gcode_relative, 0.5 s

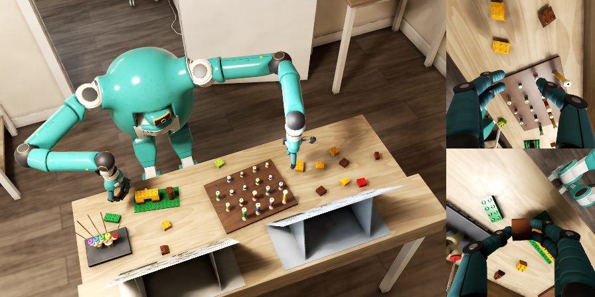R 411 -205 862, -1 0 -100, -75 67 1, 25, tips 0 -20 144, 12 23 146, -12 22 146. L 481 492 909, 0 0 -100, 95 -30 0, 52, tips 0 35 146, 12 -34 147, -12 -34 146. Base. Camera 1446 40 2362, -60 11 -79, 26 96 -6

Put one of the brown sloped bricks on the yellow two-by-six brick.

T1 G91 G1 X0.3 Y32.1 Z5.1 A0.3 B0.5 C19.7 S10.6
T2 G91 G1 X0.0 Y0.0 Z0.0 A0.0 B0.0 C0.0 S52.4
